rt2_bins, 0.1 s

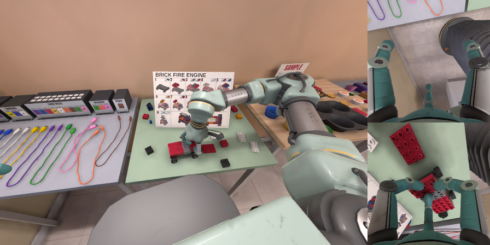R 391 -166 59, 6 3 -100, -39 92 0, 23, tips 0 -19 132, 17 9 132, -17 9 132. L 299 368 290, 0 0 -100, 17 -98 0, 142, tips 0 82 147, 71 -41 147, -71 -41 147. Base. Head -18 45. Camera 102 -24 527, 67 -22 -71, -31 -95 0

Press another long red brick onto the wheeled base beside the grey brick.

0 128 128 128 128 128 128 220 128 128 128 128 128 128 128 128 128 128 128 128 128 128 128 0 128 128 128 128 128 128 128 128 128 128 128 128 128 128
